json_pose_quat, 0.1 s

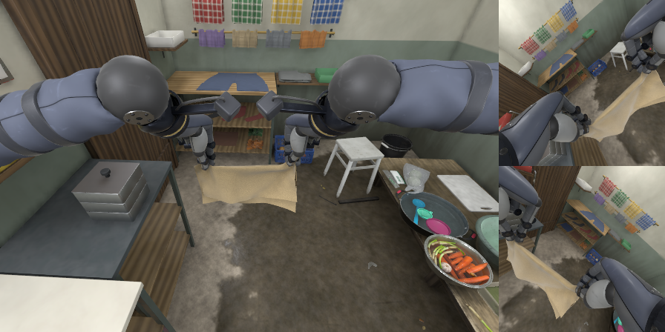R 490 -88 437, 3 5 -100, 99 15 4, 0, tips 17 48 121, 17 60 127, 3 45 121, -10 43 56, -22 42 51. L 491 88 437, 4 -5 -100, -99 15 -5, 0, tips 13 -40 125, 24 -49 125, 6 -52 126, -10 -43 56, -22 -42 51. Base. Head 0 40. Camera 135 -1 722, 77 0 -64, 0 -100 0
{"right": {"position": [0.490, -0.088, 0.437], "rotation": [0.005, -0.652, -0.757, -0.031], "gripper": 0.000, "thumb": [0.017, 0.048, 0.121], "index": [0.017, 0.060, 0.127], "middle": [0.003, 0.045, 0.121], "ring": [-0.010, 0.043, 0.056], "little": [-0.022, 0.042, 0.051]}, "left": {"position": [0.491, 0.088, 0.437], "rotation": [0.002, 0.649, -0.760, 0.032], "gripper": 0.000, "thumb": [0.013, -0.040, 0.125], "index": [0.024, -0.049, 0.125], "middle": [0.006, -0.052, 0.126], "ring": [-0.010, -0.043, 0.056], "little": [-0.022, -0.042, 0.051]}, "base": [0.000, 0.000, 0.000], "head": [-0.001, 0.697]}

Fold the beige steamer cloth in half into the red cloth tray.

{"right": {"rotation": [0.005, -0.652, -0.757, -0.030], "thumb": [0.019, 0.071, 0.108], "index": [0.020, 0.037, 0.117], "middle": [0.005, 0.040, 0.117], "ring": [-0.010, 0.044, 0.056], "little": [-0.021, 0.042, 0.051]}, "left": {"position": [0.490, 0.089, 0.437], "rotation": [0.003, 0.649, -0.760, 0.032], "thumb": [0.016, -0.056, 0.120], "index": [0.022, -0.042, 0.123], "middle": [0.006, -0.046, 0.123], "ring": [-0.010, -0.042, 0.056], "little": [-0.021, -0.042, 0.051]}, "base": [0.000, 0.000, -0.037], "head": [0.001, 0.697]}
